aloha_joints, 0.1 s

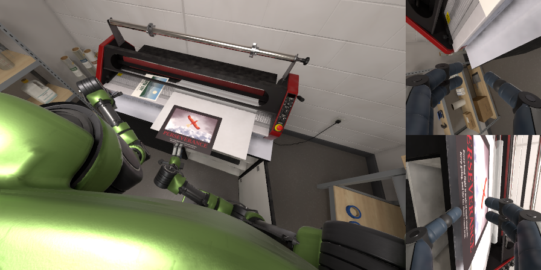R joints -81 8 94 -29 -91 66, 331 246 1035, 92 19 -33, 32 8 94, 34, tips 0 -26 145, 12 25 147, -12 25 147. L joints 56 24 99 1 -111 -4, 443 736 1142, 49 62 -61, -38 -48 -79, 30, tips 0 24 145, 12 -23 147, -12 -23 147. Torso joints 765. Camera 93 25 1752, 44 16 -88, 34 -94 0
[0.972, 0.420, 1.731, 0.016, -1.936, -0.066, 0.23, 0.000, 0.024, 0.145, 0.012, -0.023, 0.147, -0.012, -0.023, 0.147, -1.418, 0.139, 1.645, -0.502, -1.582, 1.149, 0.27, 0.000, -0.026, 0.145, 0.012, 0.025, 0.147, -0.012, 0.025, 0.147, 0.765]

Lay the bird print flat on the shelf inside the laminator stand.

[0.972, 0.420, 1.731, 0.016, -1.936, -0.066, 0.23, 0.000, 0.024, 0.145, 0.012, -0.023, 0.147, -0.012, -0.023, 0.147, -1.488, 0.168, 1.445, -0.630, -1.489, 1.394, 0.27, 0.000, -0.026, 0.145, 0.012, 0.025, 0.147, -0.012, 0.025, 0.147, 0.765]
